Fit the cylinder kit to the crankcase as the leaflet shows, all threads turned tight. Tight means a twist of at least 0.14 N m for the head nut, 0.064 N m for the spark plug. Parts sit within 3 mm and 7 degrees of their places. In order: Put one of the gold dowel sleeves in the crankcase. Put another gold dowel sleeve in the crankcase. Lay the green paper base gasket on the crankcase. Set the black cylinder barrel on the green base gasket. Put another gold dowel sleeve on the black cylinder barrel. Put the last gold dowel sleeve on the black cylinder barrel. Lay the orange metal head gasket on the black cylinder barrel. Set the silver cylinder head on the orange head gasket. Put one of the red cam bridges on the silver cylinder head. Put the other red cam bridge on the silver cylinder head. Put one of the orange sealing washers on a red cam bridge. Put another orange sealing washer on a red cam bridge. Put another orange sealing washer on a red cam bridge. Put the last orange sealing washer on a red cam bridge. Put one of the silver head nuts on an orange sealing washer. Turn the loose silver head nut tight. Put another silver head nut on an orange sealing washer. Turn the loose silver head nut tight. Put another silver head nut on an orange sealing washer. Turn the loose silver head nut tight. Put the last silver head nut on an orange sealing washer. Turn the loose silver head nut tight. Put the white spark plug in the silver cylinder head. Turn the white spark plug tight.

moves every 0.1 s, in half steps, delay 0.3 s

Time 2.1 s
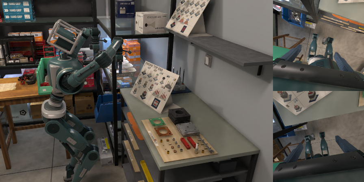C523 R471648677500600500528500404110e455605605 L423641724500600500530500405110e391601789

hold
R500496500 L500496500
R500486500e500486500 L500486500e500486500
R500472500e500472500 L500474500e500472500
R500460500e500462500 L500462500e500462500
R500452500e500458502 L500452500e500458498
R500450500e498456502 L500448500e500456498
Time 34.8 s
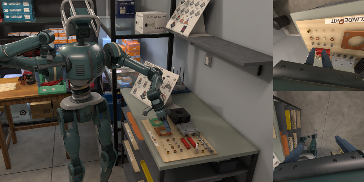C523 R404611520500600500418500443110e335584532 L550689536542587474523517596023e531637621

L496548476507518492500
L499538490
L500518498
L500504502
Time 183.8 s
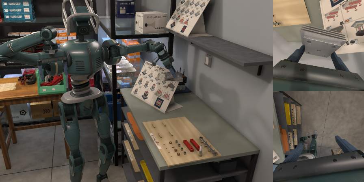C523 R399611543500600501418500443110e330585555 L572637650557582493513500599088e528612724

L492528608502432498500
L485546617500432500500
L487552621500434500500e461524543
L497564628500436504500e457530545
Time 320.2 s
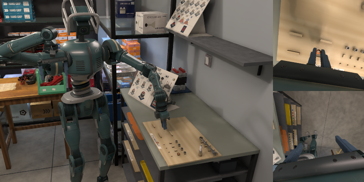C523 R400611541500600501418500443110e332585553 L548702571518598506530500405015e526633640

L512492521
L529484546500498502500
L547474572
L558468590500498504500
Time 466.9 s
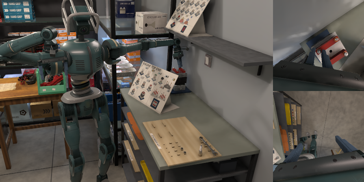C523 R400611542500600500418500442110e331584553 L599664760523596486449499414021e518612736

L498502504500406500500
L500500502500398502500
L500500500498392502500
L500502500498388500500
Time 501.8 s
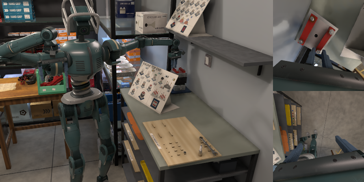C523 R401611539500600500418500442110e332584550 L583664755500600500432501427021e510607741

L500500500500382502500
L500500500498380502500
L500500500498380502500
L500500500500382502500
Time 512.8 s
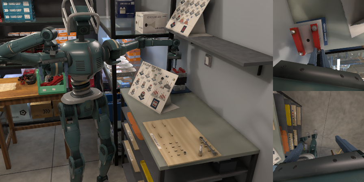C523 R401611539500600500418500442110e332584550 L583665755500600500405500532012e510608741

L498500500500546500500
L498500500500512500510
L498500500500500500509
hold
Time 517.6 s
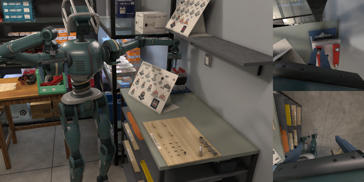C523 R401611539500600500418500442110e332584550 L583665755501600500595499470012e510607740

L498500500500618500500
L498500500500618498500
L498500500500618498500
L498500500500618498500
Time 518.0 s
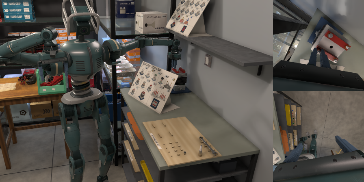C523 R401611539500600500418500442110e332584550 L583665755500600500549500413012e510607740

L498500500502616498500
L498500500502616498500
L498500500500618498500
L498500500500618498500
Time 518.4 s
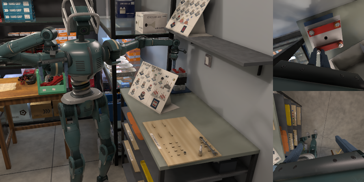C523 R401611539500600500418500442110e332584550 L583665755501600500455500411012e510608741

L498500500502618498500
L498500500502618498500
L500500500500616498500
L500500500500616498500
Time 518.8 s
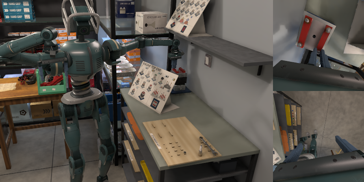C523 R401611539500600500418500442110e332584550 L583665755501600500403500478012e510608741

L500500500502618498500
L500500500502610498500
L500500500500570498500
L500500500498526498510
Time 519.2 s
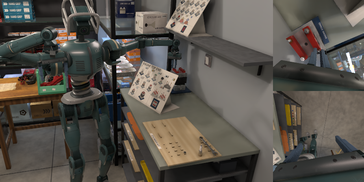C523 R401611539500600500418500442110e332584550 L583665755500600500420500560012e510608740

L500500500498504500509
hold
hold
L500500500500492500500
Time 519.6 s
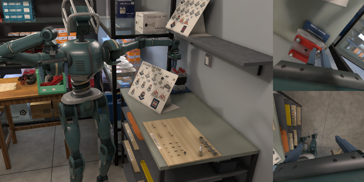C523 R401611539500600500418500442110e332584550 L583665755500600500442500582021e510609741

L500500500500450500500
L500500500500406502500
L500500500500386502500
L500500500500382502500e498504502
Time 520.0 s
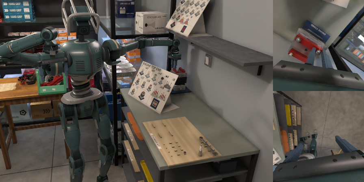C523 R401611539500600500418500442110e332584550 L583665755500600500431501572021e510608740

L500500500500382502500
L500500500500382502500
L500500500500382502500
L500500500498380502500
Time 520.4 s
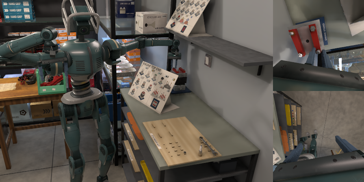C523 R401611539500600500418500442110e332584550 L583665755501600500400501494021e510609741

L500500500498380502500
L500500500500382502500
L500500500500382502500
L500500500498382502500
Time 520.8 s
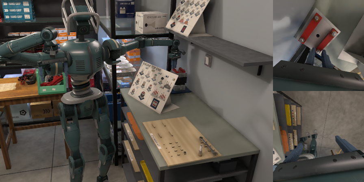C523 R401611539500600500418500442110e332584550 L583665755501600500441500419021e510608741

L500500500498382502500
L500500500500382502500
L500500500500382502500
L500500500498382502500
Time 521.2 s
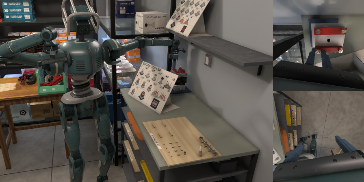C523 R401611539500600500418500442110e332584550 L583665755501600500524500403021e510607741

L500500500498380502500
L500500500500380502500
L500500500500382502500
L500500500498382502500e500504500
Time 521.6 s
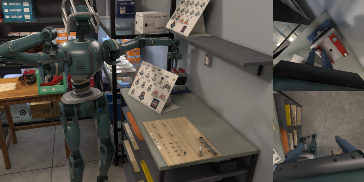C523 R401611539500600500418500442110e332584550 L583665755500600500590500457021e510607740

L500500500498382502500
L500500500500382502500
L500500500500386502500
L500500500500398502500
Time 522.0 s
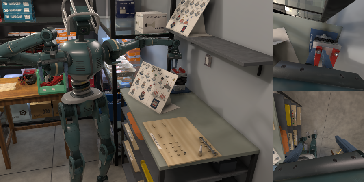C523 R401611539500600501418500442110e332584550 L583665755500600500591500542021e510607740

L500500500500436500500
L500500500
hold
hold
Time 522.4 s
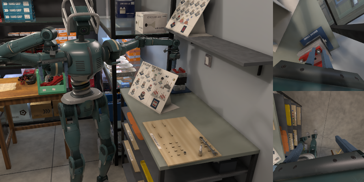C523 R401611539500600500418500442110e332584550 L583665755500600500543500590021e510606740

L500500500500500502485
hold
L500500500500500500500
hold
L500500500500508500500
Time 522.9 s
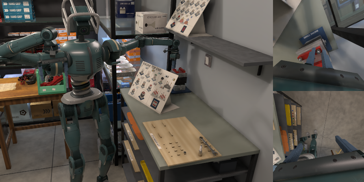C523 R401611539500600500418500442110e332584550 L583665755500600500541500591016e510606740

L500500500500546498500
L500500500500586498500
L500500500500606498500
L500500500500610498500
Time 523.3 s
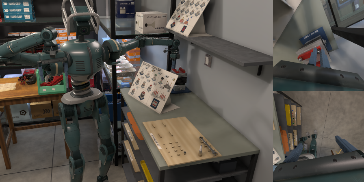C523 R401611539500600500418500442110e332584550 L583665755500600500547500588012e510606740

L500500500500610498500
L500500500502610498500
L500500500502610496500
L500500500500612498500
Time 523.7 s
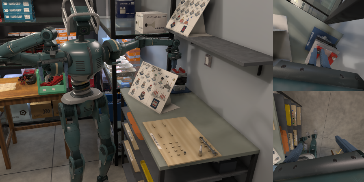C523 R401611539500600500418500442110e332584550 L583665755500600500595500530012e510607740

L500500500500610498500
L498500500500610498500
L498500500500610498500
L498500500500612498500
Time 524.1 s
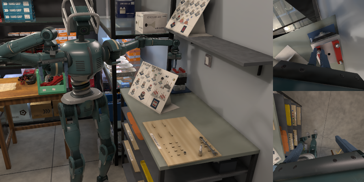C523 R401611539500600500418500442110e332584550 L583665755500600500587500451012e510607740

L498502500500612498500
L498502500500610498500
L498502500500610500500
L498502500500606500500
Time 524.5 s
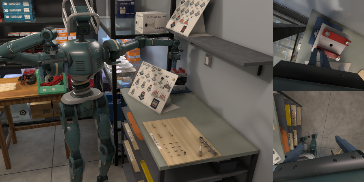C523 R401611539500600500418500442110e332584550 L583665755500600501523500403012e510608740

L498502500500588500500
L498502500498566500500
L498502500498554500500
L498502500500552500500
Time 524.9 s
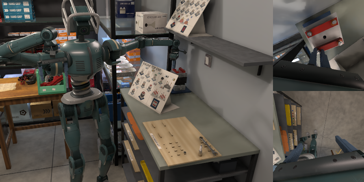C523 R401611539500600500418500442110e332584550 L583665755500600501448501415012e510608740

L498502500500554500500
L498502500500554500500
L498502500500552500500
L500502500500552500500
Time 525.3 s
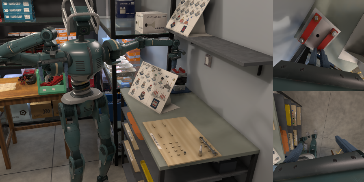C523 R401611539500600500418500442110e332584550 L583665755500600500418500443012e510608740

L500502500500552500500
L500502500500552498500
L500502500500554498500
L500502500500554500500
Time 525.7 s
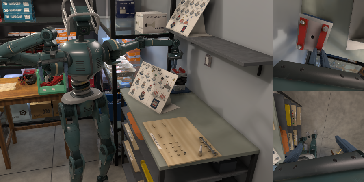C523 R401611539500600500418500442110e332584550 L583665755500600500402500479012e510608740

L500502500500552500500
L500502500500552498500
L500502500500554498500
L500502500500552498500
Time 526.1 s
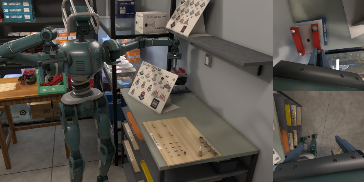C523 R401611539500600500418500442110e332584550 L583665755500600500402500518012e510608740

L500500500500488500500
hold
hold
hold
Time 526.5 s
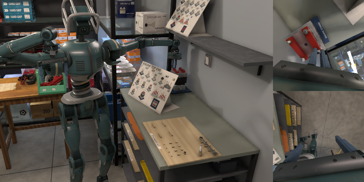C523 R401611539500600500418500442110e332584550 L583665755500600500412500548012e510608740

hold
L500500500500510500500
L500500500500522500500
L500500500500528500500
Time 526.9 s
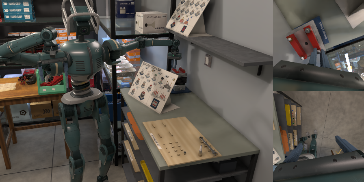C523 R401611539500600500418500442110e332584550 L583665755500600500407500536012e510608741

L500500500500526500500
L500500500500518500500
hold
hold
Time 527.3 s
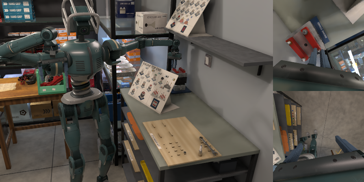C523 R401611539500600500418500442110e332584550 L583665755500600500414500551012e510608740

L500500500500516500500
L500500500500530498500
L500500500500536498500
L500500500500534500500
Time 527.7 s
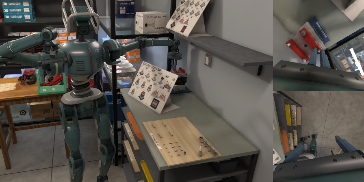C523 R401611539500600500418500442110e332584550 L583665755500600500418500557012e510608740

L500500500500524500500
hold
hold
L500500500500502500510
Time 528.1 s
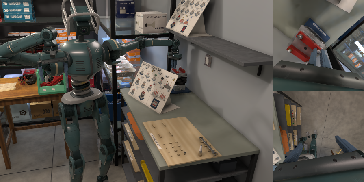C523 R401611539500600500418500442110e332584550 L583665755500600500431500573012e510609740

L500500500500502500509
hold
hold
L500498500
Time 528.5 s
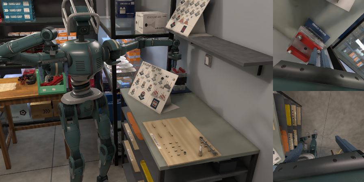C523 R401611539500600500418500442110e332584550 L583665755500600500432500573021e510609740

L494482494500502504500
L485470483501504510500
L465486461506510529500
L446508440508516549500
L443518428510520559500
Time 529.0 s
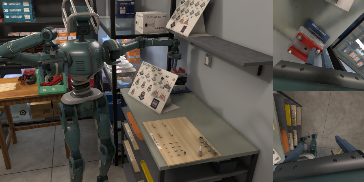C523 R401611539500600500418500442110e332584550 L582662754498600500433498574021e510607740

L449514428510518555500
L471508438507498521500
L494502447501478484500
L507496458499466462500
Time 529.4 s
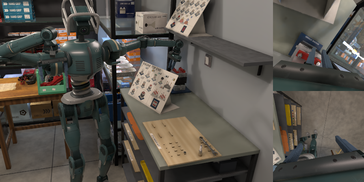C523 R401611539500600500418500442110e332584550 L572663741465593509447473580021e518608733

L515492465497466458500
L516492473497472466500
L513494483498482476500
L507496492499490488500
